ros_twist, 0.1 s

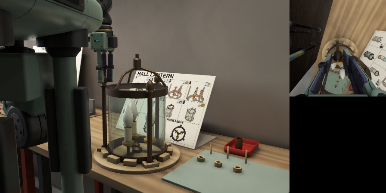R 498 -97 274, 0 0 -100, 98 -20 0, 31. Base. Camera -378 -348 367, 98 12 -18, 12 -99 0

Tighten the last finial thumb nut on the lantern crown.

twist: {linear: {x: 0.004, y: -0.003, z: 0.002}, angular: {x: 0.00, y: 0.00, z: 0.00}}
gripper: {position: 0.019}
cmd_vel: {linear: {x: 0.000, y: 0.000}, angular: {z: 0.00}}
